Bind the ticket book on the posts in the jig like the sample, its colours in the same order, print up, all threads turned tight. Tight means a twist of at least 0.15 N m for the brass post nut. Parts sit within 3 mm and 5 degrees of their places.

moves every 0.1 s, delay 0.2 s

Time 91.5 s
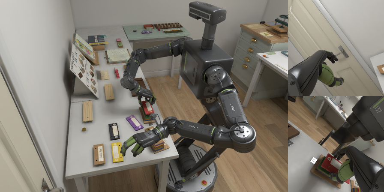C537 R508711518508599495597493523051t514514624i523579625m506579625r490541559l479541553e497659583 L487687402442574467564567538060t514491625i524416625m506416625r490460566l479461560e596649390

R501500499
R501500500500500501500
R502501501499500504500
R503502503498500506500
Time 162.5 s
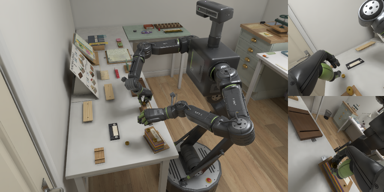C537 R504710522500600501575499566016t515528625i524559626m506559625r490542559l478541553e506642570 L504694461454586525589543515012t515467625i524441625m507439625r490460566l478461560e596646396

Rt500508498i500497499 L508506542515516486500t500496500i500505500m500505500
Ri499496499 L508505542514516486500t500495500i500505500m500505500
Rt500509498m500495498r500500499 L509506543514516485500t500495500m500505500e467488508
Rl501500499 L510508545514517484500t500496499i499503499m499502499
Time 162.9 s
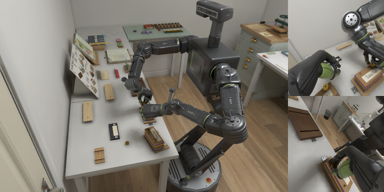C537 R504710522500600501575499566016t515529625i524559626m506559625r490542559l478541554e506642570 L508696480481583552598522500000t515461625i524447626m507446625r490460566l478461560e589644397

Rr500501499 L509510542512516485500t500492497i498505498m499504498r500500498l500500498
Rr500501499 L506514528508510490500t500493498i499503499r500500497l501500497
L503516514504504495500t501496499m500502500r500500497
L503512505r500500497l501500497
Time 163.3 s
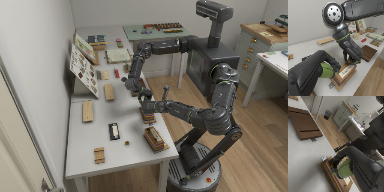C537 R504710522500600501575499566016t515529625i524559626m506559625r490542558l479541553e506642570 L513700498512573568598503480000t515458624i524450625m506449625r490460565l478461559e573638402

hold
Li499502499r500499498l500499499
Lr500499500
hold
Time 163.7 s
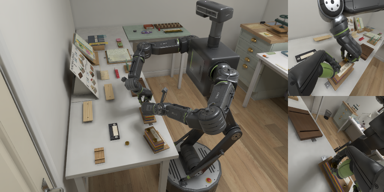C537 R504710522500600501575499566016t515529625i524559626m506559625r490542558l479541553e506642570 L513704500515571569598500478000t515458624i524449626m506449625r490459561l479460555e569640404

Lt500496499m500502499
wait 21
Rt499509498
L502500502
L504505502
L507511503
L506513502
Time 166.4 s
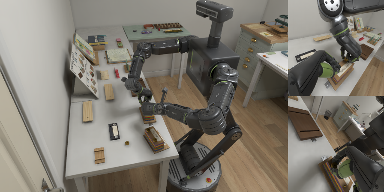C537 R504710522500600501575499566016t515529625i524559626m506559625r490542558l479541553e506642570 L514704500515571569598500478000t515458625i523449626m506449625r490459562l479460556e569640404

L504510502
L501508501
L501507501
L501506501
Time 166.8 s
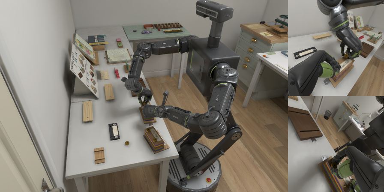C537 R504710522500600501575499566016t515529625i524559626m506559625r490542558l479541553e506642570 L516710500515571569598500478000t515458625i523449626m506449625r490459562l479460556e571645403

L501508501
L501512501499500499500
L502516500
L503516500r499500499
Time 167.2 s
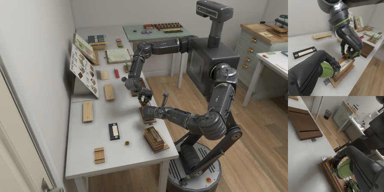C537 R504710522500600501575500566016t515529625i523559626m506559625r490542558l479541553e506642570 L515711500515570570598501478000t515458625i523449626m506451623r490459562l479460556e571647404

Lt500495498
hold
Lm500498503
R500500501499503500500 Lt500495498l500500499
R500500501499521500500
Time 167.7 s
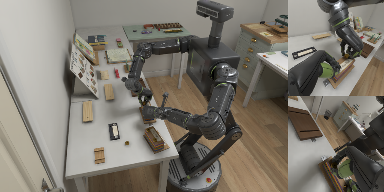C537 R504710522500600501575499566016t515529625i523559626m506559625r490542558l479541553e506642570 L515711501515570570597502478000t515459625i523449625m506453622r490459561l479460555e570648404

R501500500500542500500e498505525
R501500500500553500500
R501500500500555500500e499503541 Lm500497503
R501500500500556500500 L504515498
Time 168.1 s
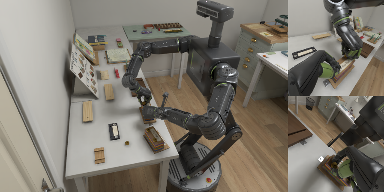C537 R504710521500600500595500530016t514529625i524559626m506559625r490542558l479541553e505644575 L515711501515570570597502478000t515459624i523450625m506453621r490459561l478460555e570648404

R500500500500557500500 Lt501495498
R500500500499556500500e508497551
R500500499499556501500
R500499499500551501500e510486538 Lt500496499
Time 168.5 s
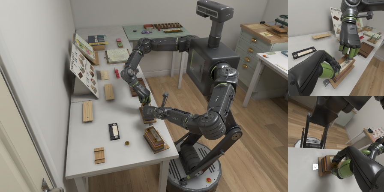C537 R504710521500600501586500449016t514529625i523559626m506560625r490542558l479541553e506645594 L515711501515570570597502478000t516459624i523450625m506453621r490459561l478460555e570648404

R500499500500546500500e508478527
R500500500499541500500e506471517
R500500500499534500500t502509498 Lm500497504
R500500501500529500500
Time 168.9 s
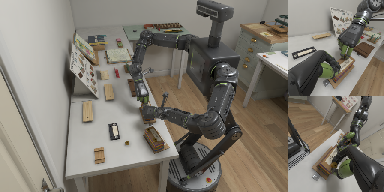C537 R504710521500600501530501405016t514529625i523559626m506560625r490542558l479541553e510639610 L515711501515570570597502478000t516459624i523450625m506453621r490459561l478460555e570648404

R500500501500526500500e502489502
R501500500500526500500e503510509
R501500500500530500500e504532514
R500499500500534500500e505543510
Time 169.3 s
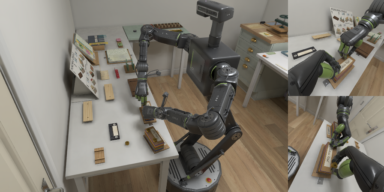C537 R504710521500600500488500401016t514529625i524559626m506560625r490542558l479541553e511629613 L515711501515570570597502478000t516459624i523450625m506453621r490459561l478460555e570648404

R499499500500537500500e505548504
R499499500500544501500
R498499501500551501500t503509498i500496498
R498499501500554500500
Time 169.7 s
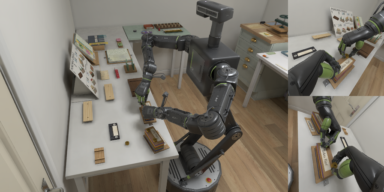C537 R504710521501600500434500425016t514529625i524559626m506560626r490542558l479541553e513649615 L515711501515570570597502478000t516459624i523450625m506453621r490459561l478460555e570647404

R499499501500555500500t502508498m500496498e488515453
R499499500500539501500t500503499i499499500m500499499
R500498500501516501500t499500500i499501501m500501500
Rt499498500i499503500m500503500 Lt500495499
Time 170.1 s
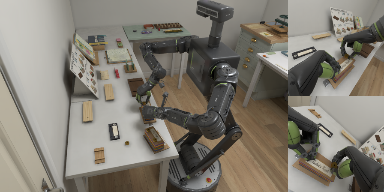C537 R503710521500600499402500482016t515529625i524559625m506560625r490542558l479541553e510656603 L515711501515570570597502478000t516459624i523450625m506453621r490459561l478460555e570648404

R500499501t500496500i500505500m500505500
Rt500495499i500509499m500506500r500499502l500499502
Rt500498500i500506500r500499504
Rt500502500r500500504l500499505
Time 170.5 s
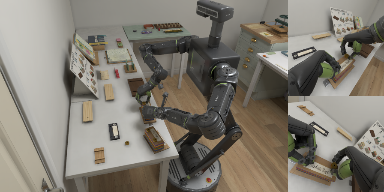C537 R503710521500600500401500489024t514525625i524563626m506564625r490542558l479541553e509657599 L515711501515570570597502478000t516459625i523450625m506453621r490459561l478460555e570648404

Rr500500504
R500500500i500499500r500500502l501499504
R500500499r500500502l500500502
Rr500500502l500500501
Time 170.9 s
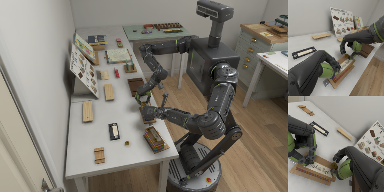C537 R503710521500600500401500489027t515526625i523568626m506567625r490542563l479539558e509657599 L515711501515570570597502478000t516459625i523450625m506453621r490459561l478460555e570648404

Rt501501500l500500501
Rr500499501 Lm500497504
hold
Rr500499501
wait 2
R501499500500492500500
R501499500500472500500t501502499
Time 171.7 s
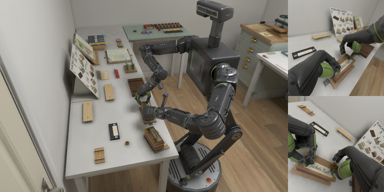C537 R503710521500600500401500489027t515526625i523567626m506567625r490540566l478539560e509657598 L515711501515570570597502478000t516459625i523450625m506454621r490459561l478460555e570648404

R501500501500455500500t500501500e508481540
R501500501500449500500
R501499501500451500500t499500500 Lt500495498
R501499500500455500500e505473521
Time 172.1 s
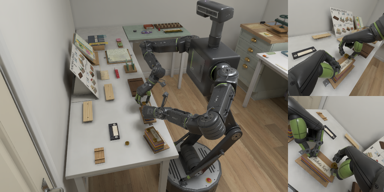C537 R503711521500600500411500454026t516527624i523567626m506567625r490540566l478539560e511653608 L515711501515570570597502478000t516459625i523449625m506454621r490459561l478460555e570648404

R501499500500459499500
R501499500500463499500e498471501
R500499500499467499500
R499499500499470500500
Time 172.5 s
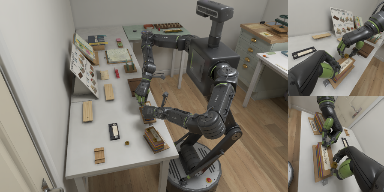C537 R504710521500600501466501406026t515527624i523567626m506567625r490540566l478539560e513639616 L515711501515570570597502478000t516459624i523450625m506454620r490459561l478460555e570648404

R499499500499470500500t500499500
R500500500500469500500e496508491
R501500500500467500500
R502499499500465500500
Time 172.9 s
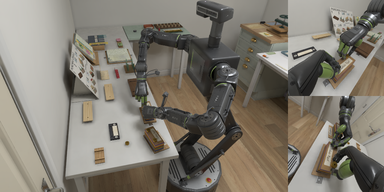C537 R503710521500600500505500400026t515527624i523567626m506567625r490540566l478539560e512637615 L515711501515570570597502478000t516459624i523450625m506454620r490459561l478460555e570648404

R502499500500458500500
R501499500500451500500e490512465
R500500500500448500500
R500500500500448500500e491505453
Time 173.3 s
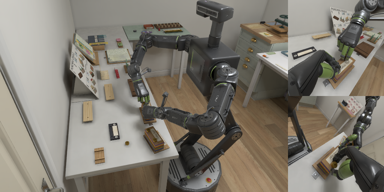C537 R504710521500600501556501417027t515526624i523567626m506567625r490540566l478539560e509643608 L515711501515570570597502478000t516459624i523450625m506454620r490459561l478460555e570648404

R500500500500448500500
R499499500501448500500e497498453
R500499501501448500500
R499499501501452501500t500505500i500494500m500495500e501493462
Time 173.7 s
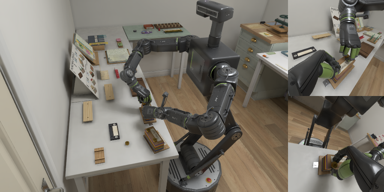C537 R504710521500600499598500479027t515526624i523567626m506567625r490540566l478539560e506646589 L515711501515570570597502478000t516459624i523450625m506454620r490459561l478460555e570648404

R499500501501470501500
Rt500505500i500494500m500495500
R500500501500499501500t500501500i500499500
Rt500503499i500497499m500498499r500500499l501500499
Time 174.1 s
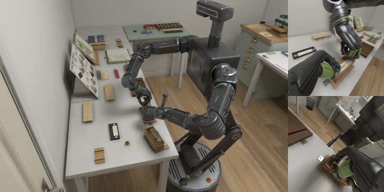C537 R504710521501600500591499542020t515529624i524563626m506564626r490540566l478539560e505644574 L515711501515570570597502478000t516459624i523450625m506454621r490459561l478460555e570648404

R499500501500500500500t501507498i499496498m500497498r500500497l501500497
hold
Rt501507499i499495499m500496499r500500497l501500497
Rr500500497l500500497
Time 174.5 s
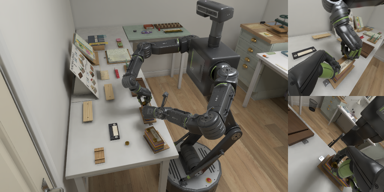C537 R504710521500600500590500543017t515530624i524561626m506563625r490540565l479539559e505644574 L515711501515570570597502478000t516459624i523450625m506454620r490459561l478460555e570648404

R500499501500503500500m500495499r500500497
R501500500500523500500t501506498r500500497l500501498
R501500500500544501500e499504534
R501500501499554501500
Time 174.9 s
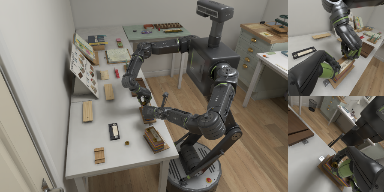C537 R504710521500600500591500542017t515531625i524561626m506563626r490540561l479539555e505644574 L515711501515570570597502478000t516459624i523450625m506454620r490459561l478460555e570648404

R500500500499555500500r500501498l500501499e503501549
R500500500499556500500
R500500500500556500500e509495550
R500500500499554500500r499501499l500501499
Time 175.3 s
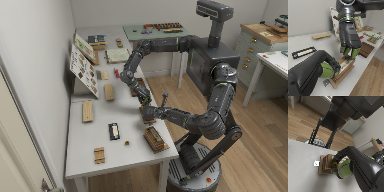C537 R504710521500600500596500471017t515531624i524561626m506562626r490540559l479540553e506646591 L515711501515570570597502478000t516459624i523450625m506454620r490459561l478460555e570648404

R500499500499552501500e510483536
R500500500500544501500e507475524
R500500500500533500500
R500500500499527500500e503478506
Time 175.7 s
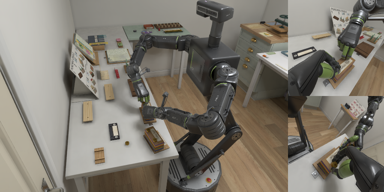C537 R504710521500600501545501411016t515531624i524561626m506562626r490542557l478542552e510641610 L515711501515570570597502478000t516459624i523450625m506454620r490459561l478460555e570648404

R500500500500527500500e501471499
R501499500500526500500
R501500500500524500500
R501500500500524500500
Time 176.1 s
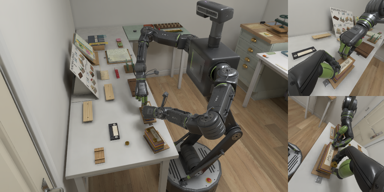C537 R503710521500600500501500400016t515531624i524561626m506562625r490542557l478542552e511631613 L515711501515570570597502478000t516459624i523450625m506454620r490459561l478460555e570648404

R500499500500524500500e501516506
R500499500500526500500
R500499500500534500500
R499499499500543501500e494523487
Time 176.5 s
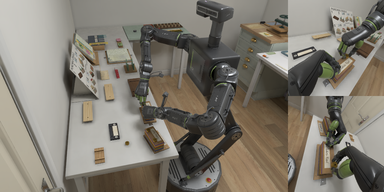C537 R504710521500600500466500406016t514530624i524561626m506562626r490542557l478542552e512631614 L515711501515570570597502478000t516459624i523450625m505454620r490459561l478460555e570648404

R499499499500550501500
R499498500500554500500
R498499500500556500500t503508499m500498499r500501500e490520451
R498499500500556501500t502507499i499496499
